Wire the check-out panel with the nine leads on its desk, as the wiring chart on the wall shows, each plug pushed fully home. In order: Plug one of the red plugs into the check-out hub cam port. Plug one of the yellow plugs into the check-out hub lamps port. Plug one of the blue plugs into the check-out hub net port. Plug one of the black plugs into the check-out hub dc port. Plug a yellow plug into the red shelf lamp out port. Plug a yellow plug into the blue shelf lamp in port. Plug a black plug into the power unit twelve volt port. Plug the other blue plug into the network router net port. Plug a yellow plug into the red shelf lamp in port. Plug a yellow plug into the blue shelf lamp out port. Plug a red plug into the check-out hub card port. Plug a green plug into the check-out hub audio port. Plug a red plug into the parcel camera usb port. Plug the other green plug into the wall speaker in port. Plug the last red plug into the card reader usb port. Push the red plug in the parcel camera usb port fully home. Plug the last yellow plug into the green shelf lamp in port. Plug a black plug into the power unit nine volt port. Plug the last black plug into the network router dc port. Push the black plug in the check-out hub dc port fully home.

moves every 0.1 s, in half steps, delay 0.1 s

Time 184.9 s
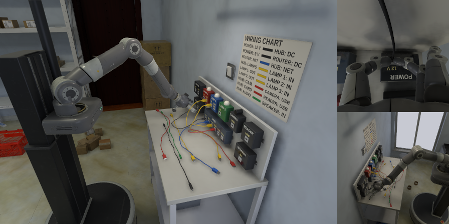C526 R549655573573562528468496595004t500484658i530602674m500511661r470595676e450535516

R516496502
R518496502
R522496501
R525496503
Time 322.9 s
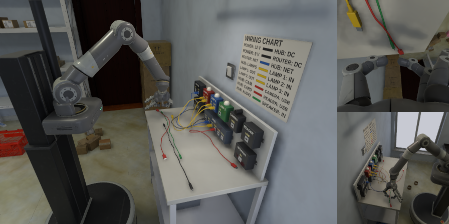C526 R487650577494587550400496495022t500476658i530623659m500522660r470625657e444514500

R492500513492496499500
R483500522486496498500
R477500529479496496500
R474498537475494495500
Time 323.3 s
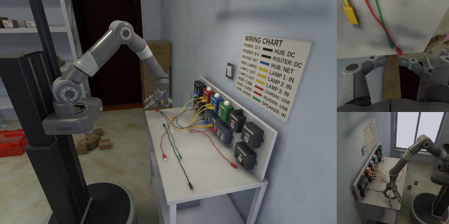C526 R485650579493589544400496493023t500476658i530623659m500522660r470625657e441514505

R473500540473492495500
R476500535477494495500
R483500526481496496500
R488498516488498497500
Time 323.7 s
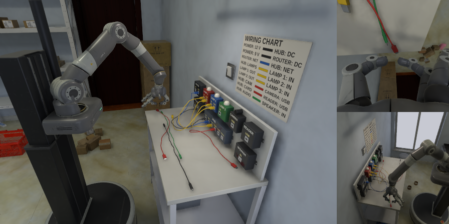C526 R479650587494596528401497489023t500475658i530623659m500522660r470625657e429516520

R491500509492498497500
R495500505
hold
R500500502498500500500
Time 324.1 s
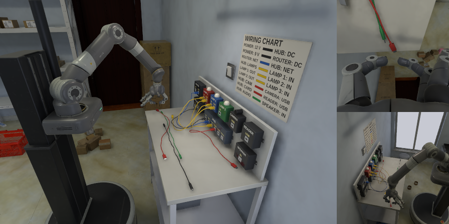C526 R477650589496598521401498487023t500475658i530623659m500522660r470625657e425518525

hold
hold
hold
R500512498
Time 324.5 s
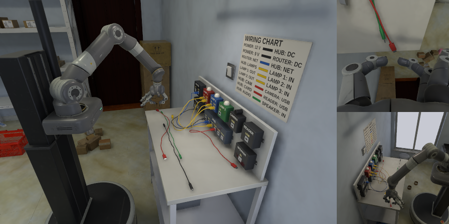C526 R477650590495598520401498488023t500475658i530623659m500522660r470625657e424518526

R500528500502498500500
R498544500
R498550498
R498546500
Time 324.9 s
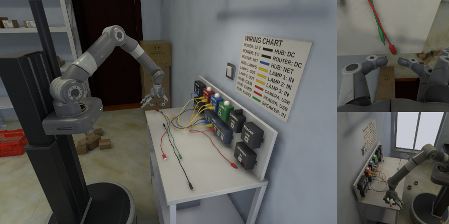C526 R477656590495598521401498486023t500475658i530623659m500522660r470625657e426521527

R500536500500498498500
R500526500
R500520498
R500512498
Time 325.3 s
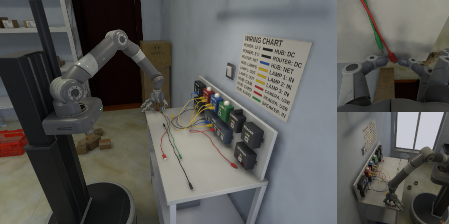C526 R477664590496598520401499486023t500475658i530623659m500522660r470625657e428526530

R500506500
R500506498m500501500e509502495
Re509502495
hold
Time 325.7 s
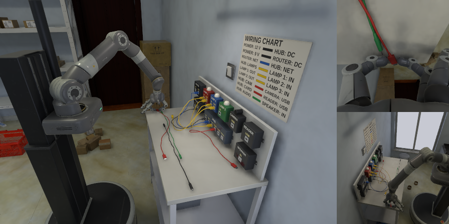C526 R477666590496598521401499486023t500476657i530623659m500522660r470625657e429527529

hold
Rt500504501i500502498m500496501
hold
R498506498500500502500m500496501
Rt500503501m500496501
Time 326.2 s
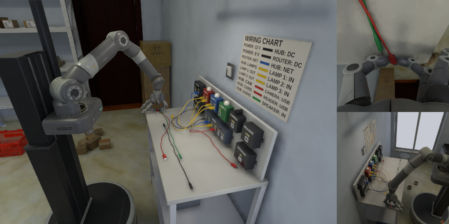C526 R477666590496598521401499486018t500478657i530622659m500520660r470625657e429527529

Rt500503498i500501499m500492496r500497503
Rt500508495i500498502m500484491r500493506
Rt500512492i500494505m500478486r500493506
Rt500511494i500492506m500481489r500492506
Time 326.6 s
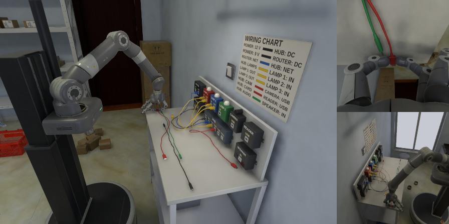C526 R477666590496598521401499486012t500481656i530621661m500516658r470622659e430527529

R498498498t500513494i500492506m500480489r500492506
R498488498i500494504r500492506
R498478500i500497502m500481490r500492505
R500468500t500511495m500483491r500492505
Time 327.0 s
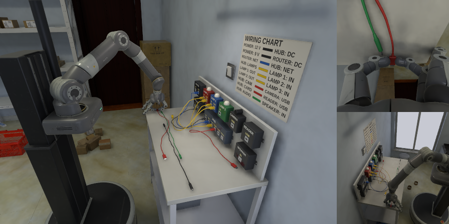C526 R477665589495598521401498486010t500482656i530609669m500515659r470613667e430526529

R500460500t500509496i500501499m500485492r500492505
R500452500t500506497i500501499m500490495r500492505
R500454500t500505497r500493504
R500464500t500505497i500504497r500496502
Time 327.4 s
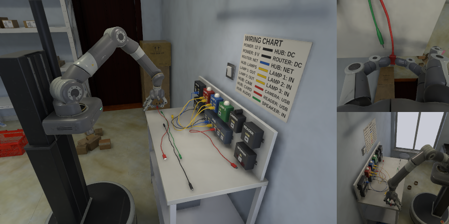C526 R477657590495598521401498486010t500482657i530603673m500515659r470603673e427521527

R500480500
R500492500
Rm500491495r500498500
hold
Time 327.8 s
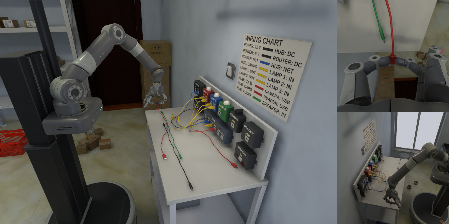C526 R477652590495598521401498486010t500482657i530601674m500515659r470599675e425518526

Rr500498501
R499500494r500498501
R498500482500498500500
R494502466500496500500
R490504451500494500500
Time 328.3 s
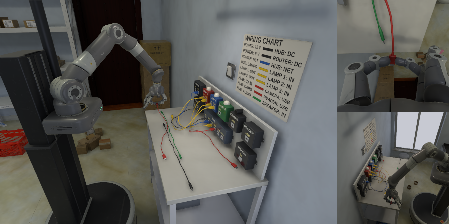C526 R477652588495598521401498485010t500482657i530601674m500515659r470596676e425518525

R488506437500492500500
R487508425500488500500
R487520425498490500500
R488538437498492502500t500507496m500488494e527498477
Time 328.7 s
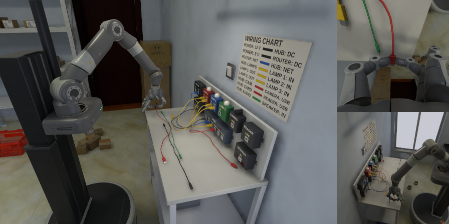C526 R474653575494598520402499479010t500482657i530601674m500515659r470595676e426512519

R491546459500494502500t500506497m500489495r500498501
R498544480t500507496m500488494r500499500
R499536494t500506496m500489494r500498501
R500526500t500505497m500491495
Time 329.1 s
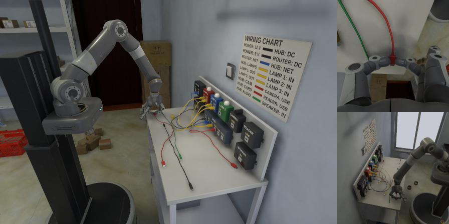C526 R472662565493598520403498475010t500482657i530601674m500515660r470594677e432514516

R500518500r500501500
hold
R500506498498500500500t500506497m500488493
Rt500508497m500485492
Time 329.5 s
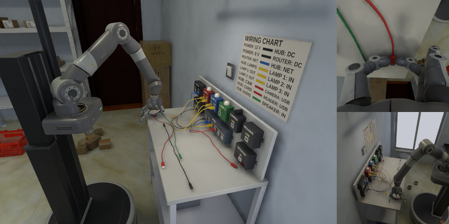C526 R472665565493598520403498475010t500482656i530601674m500516659r470594677e434516517

Rt500509496m500483491
R500504498500500500500t500505498i500503498m500491496
Rt500500499i500501500m500499500
Rt500498500m500501500
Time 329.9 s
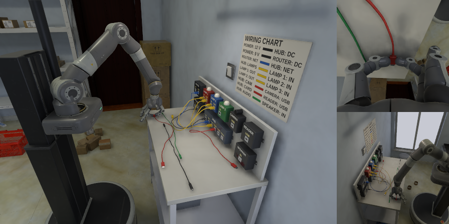C526 R472665565493598520403498474010t500482656i530601675m500516659r470595677e433516517

Rt500497500m500503500
Rt500496501m500504500
Rr500502499
Rt500497500i500504498m500503500r500505497
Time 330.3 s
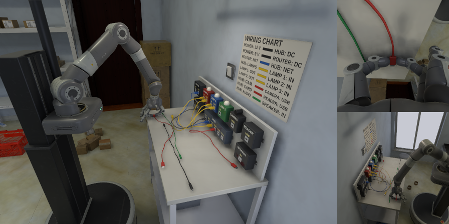C526 R472666565493598519403498474015t500480656i530602674m500518659r470595677e433516517

Rt500498500m500503500
Rt500499500r500504498
Rm500502501
R500500498502500502500
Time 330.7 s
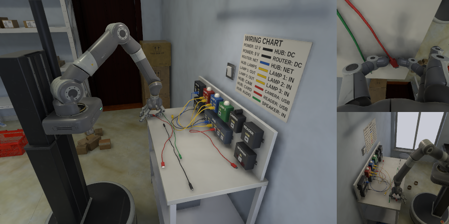C526 R472666565493598519403498474020t500477656i530604673m500521659r470599674e433516517

R500500496506500503500
R501500494510500503500
R503500494512500503500
R503500494513500505500
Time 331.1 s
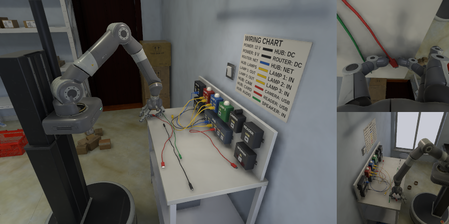C526 R472666565491597523403498474021t500477656i530604673m500521659r470601674e436516514

R503500494513502505500
R503500492513502505500m500500501
R501500492513500505500
R501500494513500505500
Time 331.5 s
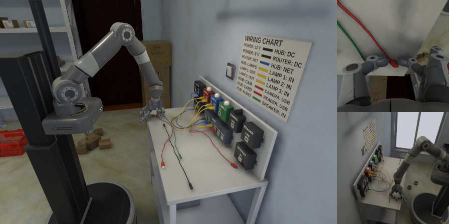C526 R473666564489594531403497475021t500477656i530604673m500522659r470601674e443516505

R501500492513500506500m500500501
R501500492513500506500
R503502494515500504500
R503502496512500503500
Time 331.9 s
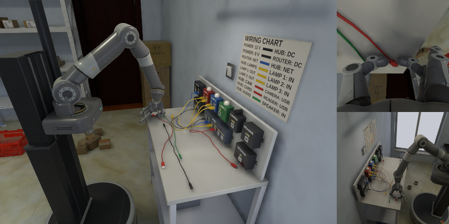C526 R473665562485590541403496475021t500477656i530604673m500521660r470600674e450518496

R503502494508500503500
R500504496506500503500
R500506498
R500508498
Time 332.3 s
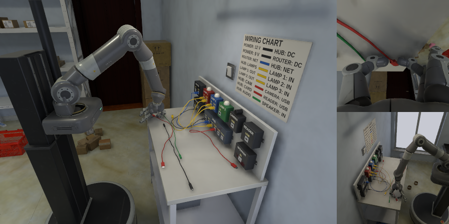C526 R473665561484587547403496474021t500477656i530604673m500521660r470600674e455520489

Rt500500501
hold
hold
R500494498
R500482498m500499500e491486493
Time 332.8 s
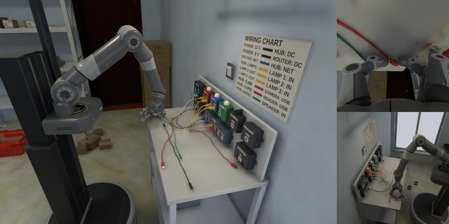C526 R473665561484586548403496474020t500477656i530604673m500521660r470600674e455520489

R498466500i500507495m500500499r500507496
R500456500t500499501i500512492r500514491
R500450500i500510493m500501500r500516490
R500454500i500515489r500514490
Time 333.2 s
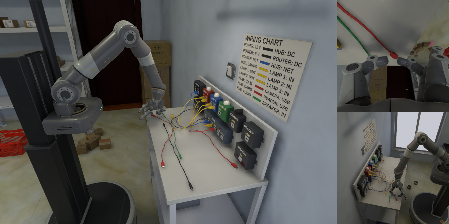C526 R473657561484586547403496475021t500477657i530609670m500521659r470609668e451515488

R500464500i500510493r500511492
R500478500r500507494
R500488500i500506495r500505496
R500494500i500506495
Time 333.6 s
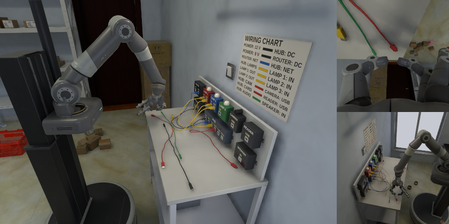C526 R473651561484587547403496475022t500477658i530619662m500522660r470623659e446509487

Ri500505496r500504497
Rr500502498
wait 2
R498498502500506500500t500491500m500509500r500502498
R495500507500512500500t500488501m500511500
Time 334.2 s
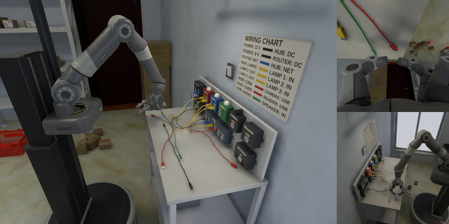C526 R473650561483586547403496474022t500476658i530624658m500522660r470623659e446509487

R491500511500518500500
R492500513500524500500m500505500
R488498518500530500500
R486498518500532500500t500499499
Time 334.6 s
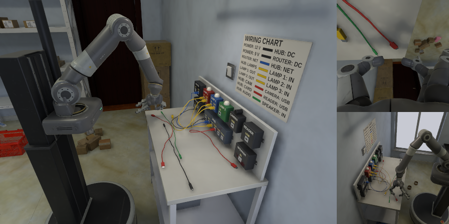C526 R472650563490587549401495488043t500466658i530624658m500532660r470623659e444508487

R488500516500528500500
R491500511500522498500
R495500509500516498500
R497500504500510500500
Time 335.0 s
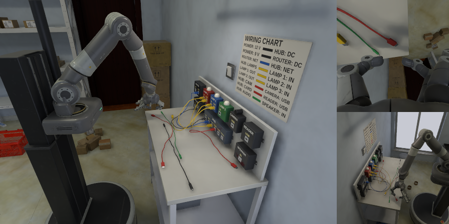C526 R470650567501587550401496509045t500465657i530624658m500533660r470623659e444506486

R498500502500506500500
hold
R498498502
R498498502
